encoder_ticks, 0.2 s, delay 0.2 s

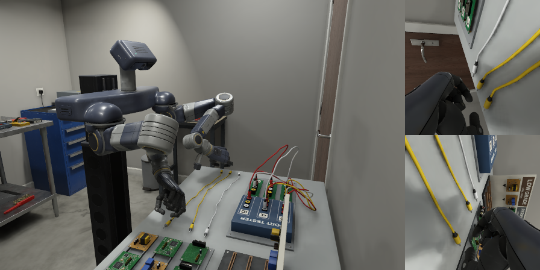R joints 21 101 -122 137 59 -114 106, 316 -247 34, -4 -70 -71, 100 -6 0, 10, tips 17 29 107, 18 64 108, 7 43 74, -10 41 66, -21 39 60. L joints 27 98 -116 127 57 -114 95, 361 247 32, -12 68 -72, -98 -18 0, 10, tips 17 -29 106, 18 -65 108, 6 -43 74, -10 -40 66, -21 -39 60. Torso joints 496. Base. Camera 685 -917 508, -33 91 -26, 94 34 0
2288,3197,663,3611,2715,746,3255,10,17,29,107,18,64,108,7,43,74,-10,41,66,-21,39,60,2355,3167,731,3489,2692,749,3129,10,17,-29,106,18,-65,108,6,-43,74,-10,-40,66,-21,-39,60,496,0,0,2048

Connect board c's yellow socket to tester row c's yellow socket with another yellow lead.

2285,3196,654,3608,2711,754,3259,10,18,29,107,18,65,108,7,43,74,-10,41,66,-22,39,59,2354,3167,724,3488,2690,755,3135,9,17,-30,106,18,-64,108,6,-43,73,-10,-40,66,-21,-39,60,496,0,0,2048
